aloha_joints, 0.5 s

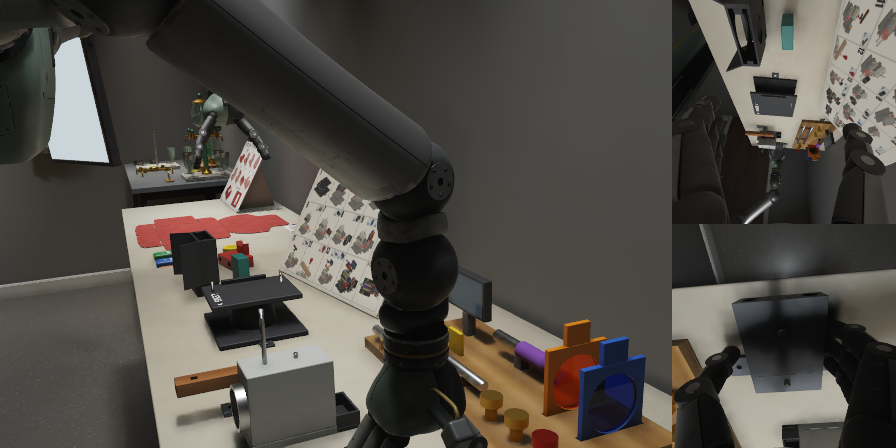R joints 88 69 -126 86 -53 2 -72, 447 -521 17, 0 0 -100, -100 0 0, 94, tips 0 -59 146, 23 53 147, 0 53 147, -23 53 147. L joints -36 108 32 108 -63 36 -54, 452 353 279, -1 -48 -88, 100 0 -1, 126, tips 0 76 145, 23 -74 147, 0 -74 147, -23 -74 147. Torso joints 873. Base. Camera 207 -990 406, 33 92 -21, 94 -35 -5
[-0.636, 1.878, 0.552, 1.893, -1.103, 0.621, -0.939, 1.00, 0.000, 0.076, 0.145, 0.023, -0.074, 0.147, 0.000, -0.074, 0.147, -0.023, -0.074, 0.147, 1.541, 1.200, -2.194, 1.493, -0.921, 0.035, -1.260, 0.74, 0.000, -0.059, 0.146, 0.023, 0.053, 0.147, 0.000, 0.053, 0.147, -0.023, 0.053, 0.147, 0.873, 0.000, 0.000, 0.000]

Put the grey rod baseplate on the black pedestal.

[-0.636, 1.877, 0.551, 1.893, -1.104, 0.621, -0.939, 1.00, 0.000, 0.076, 0.145, 0.023, -0.074, 0.147, 0.000, -0.074, 0.147, -0.023, -0.074, 0.147, 1.529, 1.196, -2.194, 1.486, -0.908, 0.034, -1.261, 0.55, 0.000, -0.040, 0.146, 0.023, 0.039, 0.147, 0.000, 0.039, 0.147, -0.023, 0.039, 0.147, 0.874, 0.000, 0.000, 0.000]
